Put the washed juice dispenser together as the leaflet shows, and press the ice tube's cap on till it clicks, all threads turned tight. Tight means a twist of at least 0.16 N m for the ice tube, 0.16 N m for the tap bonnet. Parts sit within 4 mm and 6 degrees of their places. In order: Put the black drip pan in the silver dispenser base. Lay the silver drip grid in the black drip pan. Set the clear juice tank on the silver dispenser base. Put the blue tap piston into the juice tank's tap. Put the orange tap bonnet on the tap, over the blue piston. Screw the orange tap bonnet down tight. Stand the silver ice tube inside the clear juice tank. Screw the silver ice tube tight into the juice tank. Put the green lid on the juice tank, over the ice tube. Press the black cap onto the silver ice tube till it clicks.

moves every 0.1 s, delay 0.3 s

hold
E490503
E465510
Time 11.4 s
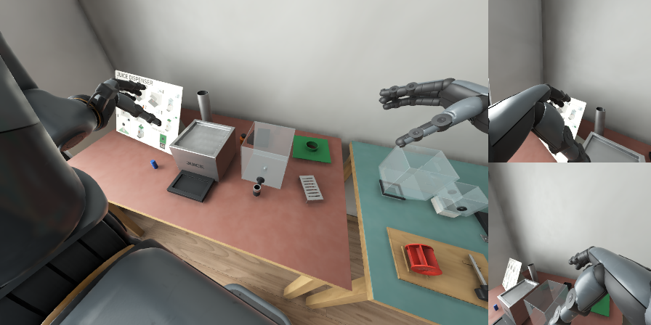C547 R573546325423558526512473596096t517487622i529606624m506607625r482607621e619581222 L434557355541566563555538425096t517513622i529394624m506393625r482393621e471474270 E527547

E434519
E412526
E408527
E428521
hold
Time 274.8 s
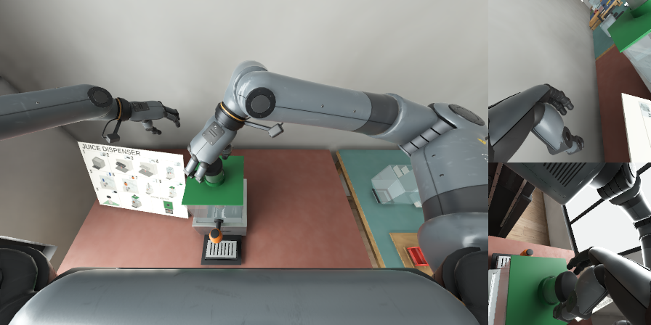C555 R477591312482597519430501429072t517502624i528591625m506590625r487541564e587557307 L428608365507595532414522453055t517489624i527418625m506417625r487460566e376535262 E500555

R500471500
R500473499
R500484499
R500495500
hold
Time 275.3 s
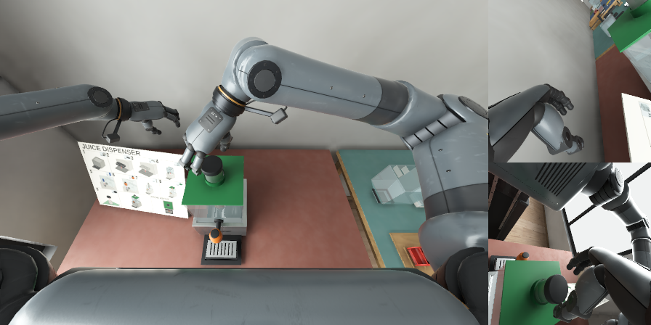C555 R477583312482597519430501429070t517503624i527590625m506590625r487540566e586554308 L428608365507595532414522453055t517489624i527418625m506417625r487460566e376535262 E500555

hold
hold
hold
R513498507500505501500
R527496515499511502500
R539495520499515503500e538495475
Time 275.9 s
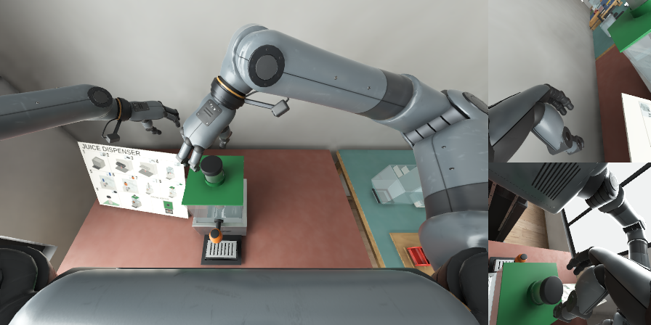C555 R477578312482597519430501429070t517503624i527590625m506590625r487540566e585552308 L428608364507595532414522453055t517489624i527418625m506417625r487460566e376535262 E500555

R547495524499518503500e543496468
R549498527499519503500e542498464
R549503528499519503500e536496462
R548507528499519503500e534494460
R547512527500520503500
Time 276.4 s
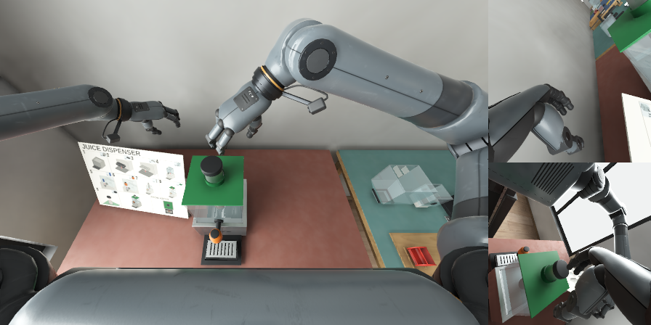C555 R495576322483596522414496449070t517503624i527590625m506590625r487540566e601551298 L428608364507595532414522453055t517489624i527418625m506417625r487460566e376534262 E500555

R547517526500519503500
R546520526499518503500
R545522526499518503500
R545524526500518503500
R544525525500518503500
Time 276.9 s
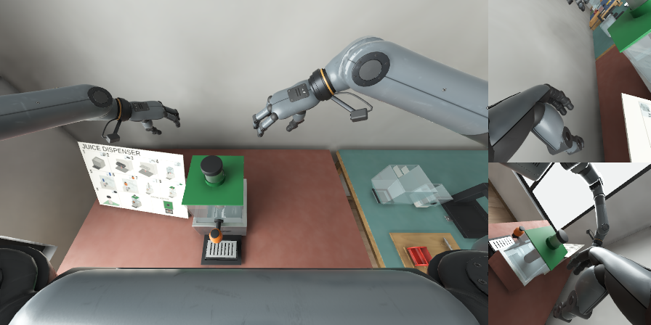C555 R519581336485595526403490479070t517503624i527590625m506590625r487540566e618549277 L428608365507595532414522453055t517489624i527418625m506417625r487460566e376535262 E500555

R544525525500518503500e505493483
R544524525500518503500
R545525525499518503500
R542524524499517502500
R539522522500516502500
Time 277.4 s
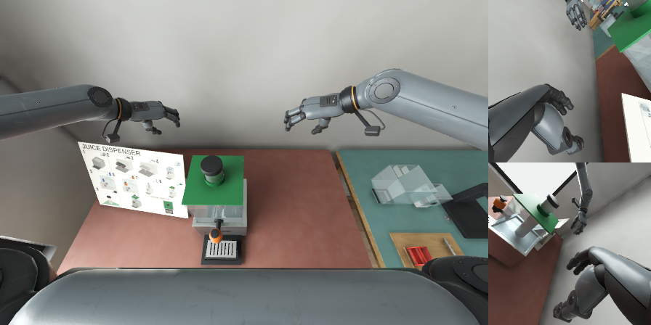C555 R546596353488595530403483517070t517503624i527590625m506590625r487540566e624546264 L428608365507595532414522453055t517489624i527418625m506417625r487460566e376535262 E500555

R531517517500513502500
R521512512500509501500
R511506506
R503502501500502500500
hold
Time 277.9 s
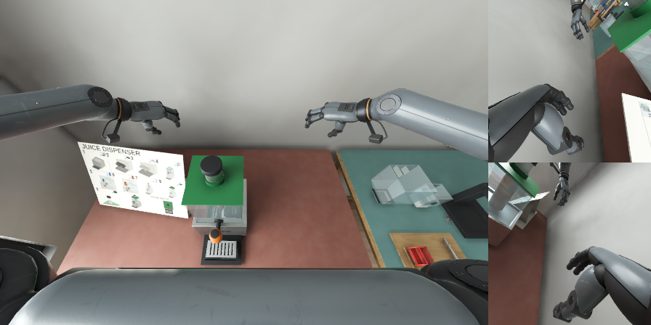C555 R566607364492595531413478544070t517503624i527590625m506590625r487540566e624548260 L428608364507595532414522453055t517489624i527418625m506417625r487460566e376535262 E500555

hold
R500499500
hold
hold
hold
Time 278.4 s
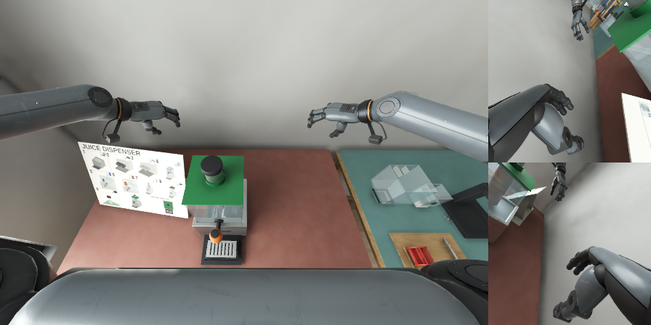C555 R568608365493595531414478546070t517503624i527590625m506590625r487540566e625548260 L428608365507595532414522453055t517489624i527418625m506417625r487460566e376535262 E500555

hold
hold
hold
hold
hold
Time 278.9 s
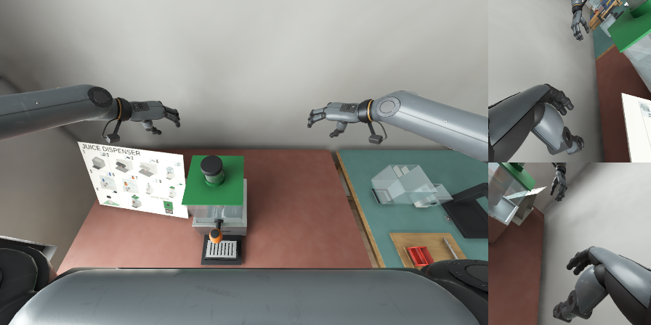C555 R568608365493595531414478546070t517503624i527590625m506590625r487540566e625548260 L428608365507595532414522453055t517489624i527418625m506417625r487460566e376535262 E500555

done
